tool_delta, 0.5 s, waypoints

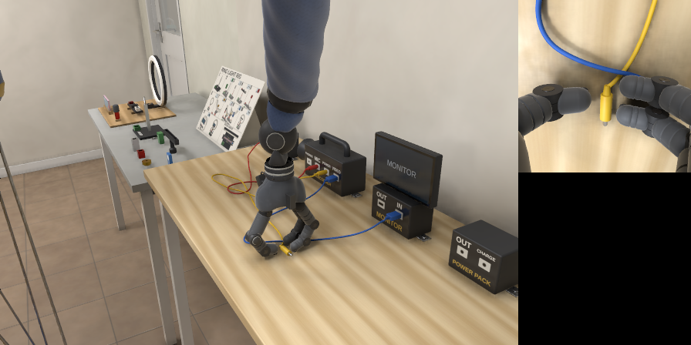R 22 554 850, 0 100 0, 88 0 47, 24, tips 0 -24 158, 15 22 160, -15 22 160. Base. Camera 558, -2 40 92, 100 5 0

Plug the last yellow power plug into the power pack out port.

R500500500500500500485t500508500i500493500m500492500 B500500500
